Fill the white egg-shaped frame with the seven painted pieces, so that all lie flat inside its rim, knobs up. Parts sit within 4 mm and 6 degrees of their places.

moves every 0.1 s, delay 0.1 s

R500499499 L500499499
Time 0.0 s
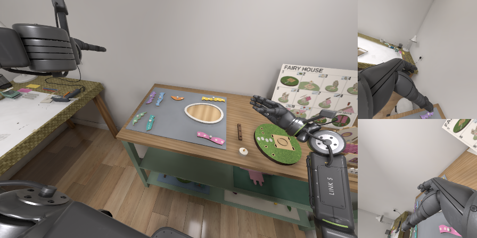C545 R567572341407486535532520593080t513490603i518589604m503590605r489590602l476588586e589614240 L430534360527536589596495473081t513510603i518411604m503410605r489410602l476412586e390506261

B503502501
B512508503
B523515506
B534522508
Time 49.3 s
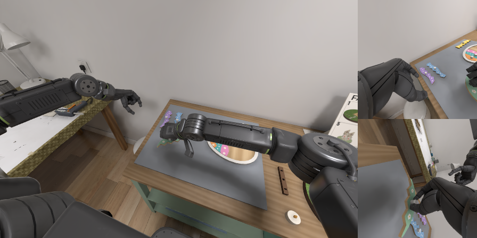C545 R489617337504590543402496517003t513528605i513550606m505537560r492534554l482533549e577568285 L453593360539591487459505409025t512486604i513435606m505463562r492466555l482467550e381553284

R551502499500537500500
R551502499500537500500
R552502499499537500500
R552502499499537499500e514507489
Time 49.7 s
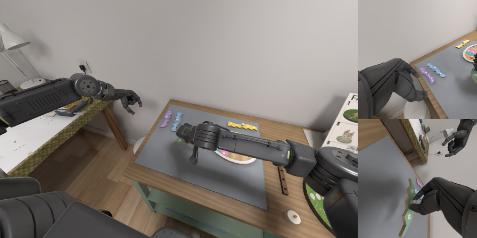C545 R507618337521591537418496557003t513528605i513550606m505537560r492534554l482533549e586574279 L453593360539591487459505409025t512486604i513435606m505463562r492466555l482467550e381553284

R552502499499537499500e512498493
R552502499500537499500e511484498
R552502499500536499500e509473502
R552503500499536499500e507462505
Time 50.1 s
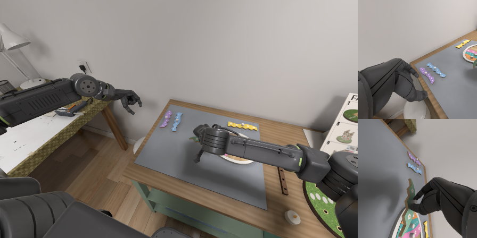C545 R527619336535591522455496589003t513528605i513550606m505537560r492534554l482533549e592574276 L453593360539591487459505409025t512486604i513435606m505463562r492466555l482467550e381553284

R552503500499537499500e501448509
R554502500499537499500e495442511
R555501500499537499500e492443508
R556500500499538499500e488452507
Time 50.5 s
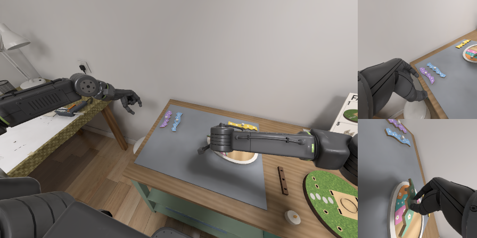C545 R545620336541591505496496600003t513528605i513550606m505537560r492534554l482533549e593558278 L453593360539591487459505409025t512486604i513435606m505463562r492466555l482467550e381553284

R555500500499538499500e488462505
R555501500500537499500e488470504
R554502500500537499500e490479503
R552502500500535500500e492488503
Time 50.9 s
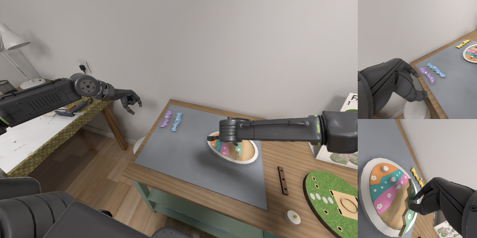C545 R564621335539591487539497592002t513528605i513550606m505537560r492534554l482533549e590544279 L453593360539591487459505409025t512486604i513435606m505463562r492466555l482467550e381553284

R547503500499532500500e492494504
R536504499499525500500e493498504
R525504499500518499500e494502504
R514503499500510499500e496503503
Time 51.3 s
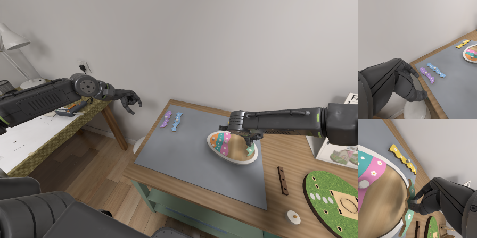C545 R578623335532591474567497574002t513528605i513550606m505537560r492534554l482533549e588540280 L453593360539591487459505409025t512486604i513435606m505463562r492466555l482467550e381553284

R506501499e497502502
hold
hold
hold
hold
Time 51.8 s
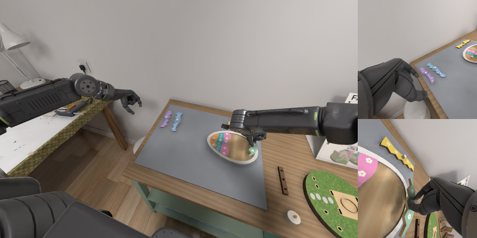C545 R581623335531591471573497568002t513528605i513550606m505537560r492534554l482533549e588540280 L453593360539591487459505409025t512486604i513435606m505463562r492466555l482467550e381553284

hold
R500509498e495502503
R500517498500499500500e492507506
R500521499
R501519499
R502514498
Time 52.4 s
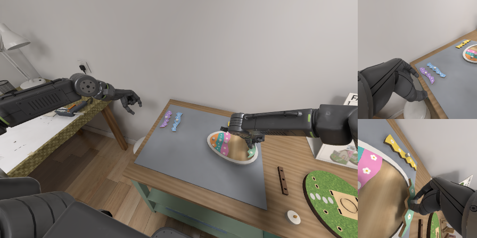C545 R581628335531590471573497569002t513528605i513550606m505537560r492534554l482533549e586542282 L453593360539591487459505409025t512486604i513435606m505463562r492466555l482467550e381553284

R503508497
R504504498
R504501498
hold
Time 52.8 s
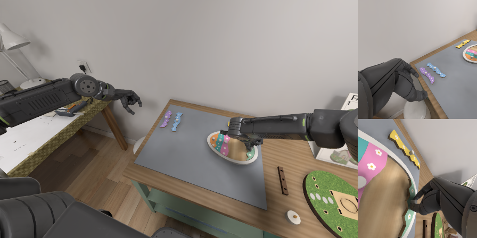C545 R582632334531590471573497569002t513528605i513550606m505537560r492534554l482533549e586545282 L453593360539591487459505409025t512486604i513435606m505463562r492466555l482467550e381553284

hold
hold
hold
hold
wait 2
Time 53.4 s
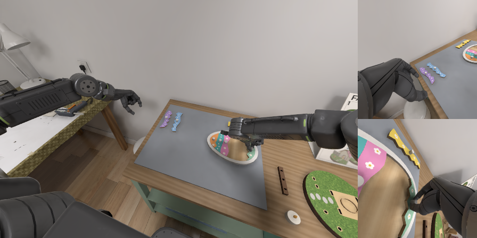C545 R582632334531591471573497569002t513528605i513550606m505537560r492534554l482533549e586545282 L453593360539591487459505409025t512486604i513435606m505463562r492466555l482467550e381553284

Rt500501500i500499500 L507508505500497500500
Rt500501500i500499500 L514517513500494500500
R501500499501500501500t500499500i500501500 L522529521500490500500
R501498499t500498500i500502500 L528536527500487500500
R501490499501499501500t500497500i500503500 L531540530500485500500
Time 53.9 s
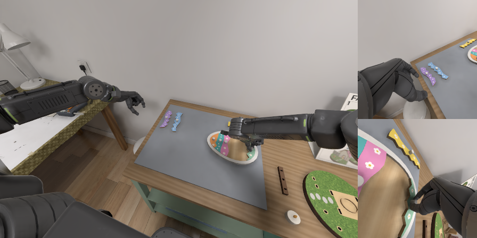C545 R583632334531591471573497569003t513528605i513550606m505537560r492534554l482533549e586545282 L456597363540591488463504407025t512486604i513435606m505463562r492466555l482467550e384552289

R501480498500497500500t500497500i499503500 L533542531501485500500
R504471494500488500500t500493500i499508500m500500501r500500501 L533542531501485500500
R508465489500478500500t500488499i500512499l500500501e522466478 L533541531501485500500
R514465483500471499500t500490499m500500502r500500501e530462468 L533538530501485500500
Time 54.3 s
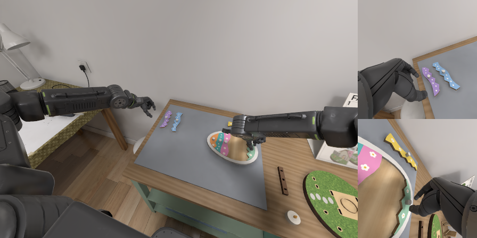C545 R583627334532591474569497572010t513523605i513555606m505537560r492534554l482533549e589540279 L467613375541591496481504402025t512486604i513435606m505463562r492466555l482467550e394550303

R519468477500468499500e539470458 L531534528501486500500
R522472473500468500500t500498500e549485447 L524526522501489500500
R524476471499468500500e555499437 L517517516501492500500
R526478471500468500500e554511430 L510508508501495500500
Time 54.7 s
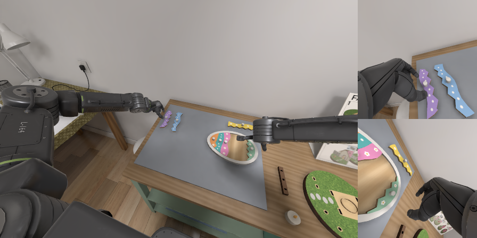C545 R589615328540591487538496592024t513513604i513565605m505537562r492534555l482533550e602529265 L478626385541591502497503400025t512486604i513435606m505463562r492466555l482467550e408555315

R527479470500468500500e549517423
R527479470500468500500e542522418
R527479470500467499500e532526417
R528479470501467499500e522529418
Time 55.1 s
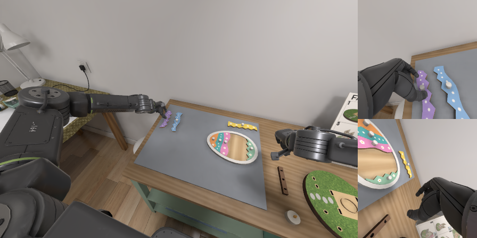C545 R596609320542591501505497600025t513513604i513565605m505537562r492534555l482533550e619534239 L480628388541591504501504400025t512486604i513435606m505463562r492466555l482467550e411557317

R528480470501468499500e513530423
R528479471501468500500e506533429
R528479472501468500500e500531441
R527480473501469499500e496526453
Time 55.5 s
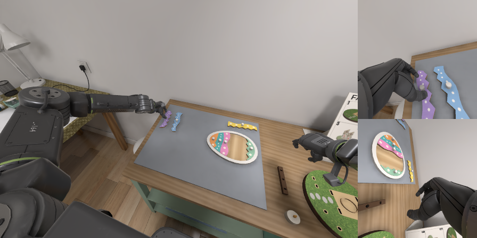C545 R607601309538590519462497592025t513513604i513565605m505537562r492534555l482533550e625544211 L480628388541591504501504400025t512486604i513435606m505463562r492466555l482467550e411557317

R525482475501471499500
R519485480501477500500
R513489486500484500500
R506494493500491500500
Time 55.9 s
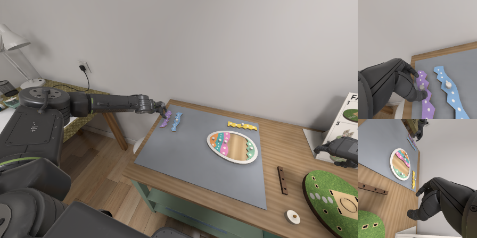C545 R615594301530590532433495574025t513513604i513565605m505537562r492534555l482533550e624552197 L480628388541591504501504400025t512486604i513435606m505463562r492466555l482467550e411557317

hold
hold
hold
hold
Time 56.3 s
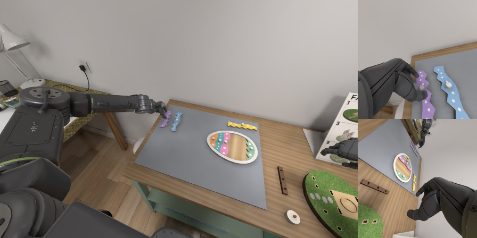C545 R617593299527590535428495569025t513513604i513565605m505537562r492534555l482533550e623553196 L480628388541591504501504400025t512486604i513435606m505463562r492466555l482467550e411557317

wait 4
R498499499 L499500500
hold
hold
L499499499
hold
hold
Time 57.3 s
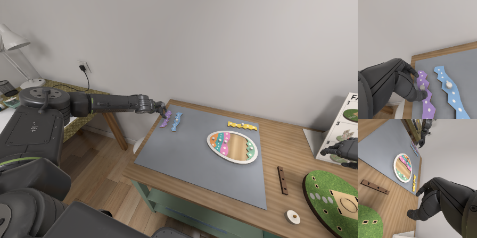C545 R617593299527590534428496569025t513513604i513565605m505537562r492534555l482533550e623553196 L480628388541591504501504400025t512486604i513435606m505463562r492466555l482467550e411557317

L499506500t500495500i500506500
L500512500
L500514500t500495500i500506500
L500511500t500496500i500506500
L499508499t500496500i500506500
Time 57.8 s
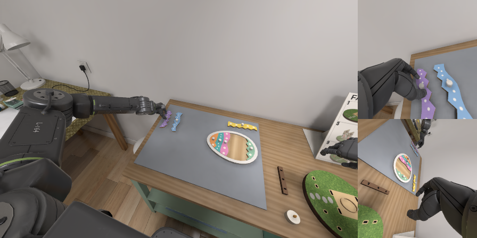C545 R617593299527590534428495569025t513513604i513565605m505537562r492534555l482533550e623553196 L480631389541591504501504400017t513482604i513441606m505463562r492466555l482467550e412559318

Lt500496500i500506500
Lt500496500i501506500
Lt500496500i501506500
Lt500496500i501507500
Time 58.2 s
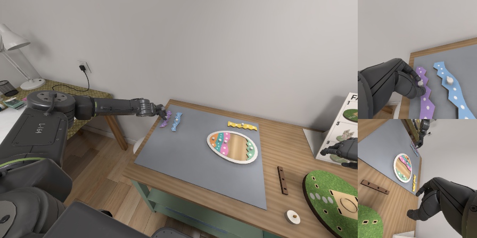C545 R617593299527590534428496569025t513513604i513565605m505537562r492534555l482533550e623553196 L480633389541591504501504400010t513478604i513447606m505463562r492466555l482467550e412560318

Lt500495500i501506500
Lt500499500i500505499
Lt500498499m500500499
Li500503498r500500499l501500499
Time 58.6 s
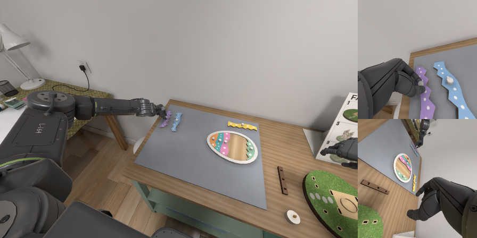C545 R617593299527590534428495569025t513513604i513565605m505537562r492534555l482533550e623553196 L480633389541591504501504400004t513475605i514452607m505463562r492466555l482467550e412560318

Lm500500498
Lr500500498
hold
hold
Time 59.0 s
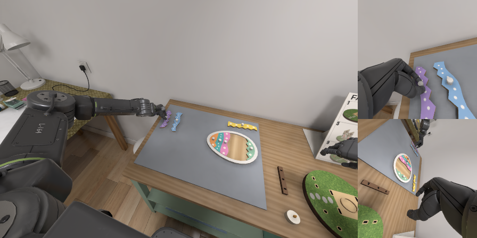C545 R617593299527590534428495569025t513513604i513565605m505537562r492534555l482533550e623553196 L480633389541591504501504400005t513475604i513453605m505463560r492466554l482467549e412560318

L500496500
L500490500
L500478499500501500500
L503467497
L515461490e498481500
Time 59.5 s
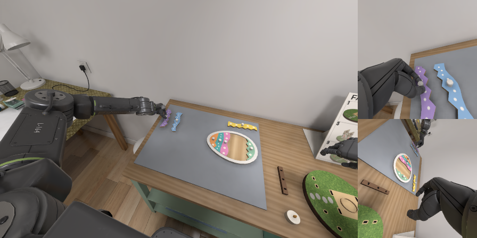C545 R617593299527590534428496569025t513513604i513565605m505537562r492534555l482533550e623553196 L480630389541591504501504400004t513475604i513453605m505463560r492466553l482467549e411559317

L531462482500501500500e504483504
L546474475500502500500e515489509
R500500499 L555487470e523496514
L559497468500502500500
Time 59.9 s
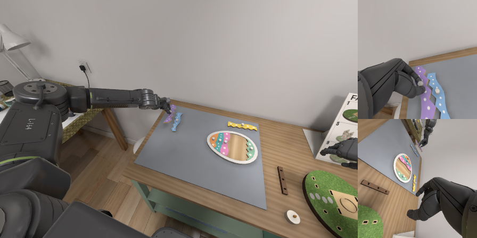C545 R617593299527590534428496569025t513513604i513565605m505537562r492534555l482533550e624553196 L489618384541591504499504400004t513475604i514453605m505463560r492466553l482467549e412553318

L560501467
L559503467500502500500
L559503466e544507515
L560503466500502499500e546506513
